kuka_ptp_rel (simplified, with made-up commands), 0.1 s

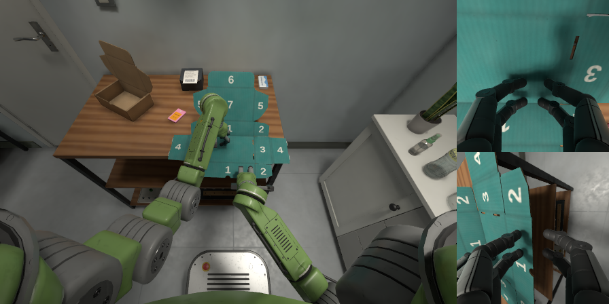R joints -36 -43 48 102 4 -91 -115, 425 -64 806, 62 -3 -79, -79 3 -62, 34, tips 18 -25 147, 18 25 147, -18 24 147, -18 -25 147. L joints -17 25 15 73 42 -128 -31, 610 51 820, 21 0 -98, 4 100 1, 27, tips 18 25 145, 18 -18 144, -18 -16 144, -18 16 144. Torso joints 650. Base. Head 0 56. Camera 100 1 1485, 56 0 -83, 0 -100 0

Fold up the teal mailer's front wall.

L: GRIP(30.6)
L: SET_thumb({thumb_x 0.0, thumb_y 1.7, thumb_z 0.9})
L: SET_index({index_x 0.0, index_y -1.4, index_z 1.0})
L: SET_middle({middle_x 0.0, middle_y -1.1, middle_z 1.0})
L: SET_ring({ring_x 0.0, ring_y 1.3, ring_z 1.4})
